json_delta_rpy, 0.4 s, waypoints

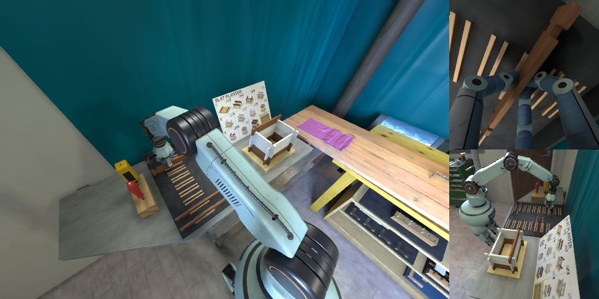R 621 114 43, 0 0 -100, 100 0 0, 3, tips 0 -15 145, 5 4 144, -5 4 144. Base. Head -36 47. Camera 36 163 691, 55 -40 -73, -59 -81 0

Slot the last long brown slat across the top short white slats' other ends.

{"arm": {"position": {"x": -0.8, "y": 0.6, "z": 10.0}, "grip": 0.20, "thumb": {"thumb_x": 0.0, "thumb_y": 26.1, "thumb_z": -17.1}, "index": {"index_x": -29.1, "index_y": -18.0, "index_z": -29.0}, "middle": {"middle_x": 29.0, "middle_y": -19.0, "middle_z": -29.0}}, "base": {"forward": -0.3, "left": 0.1, "turn_left": 0.0}}
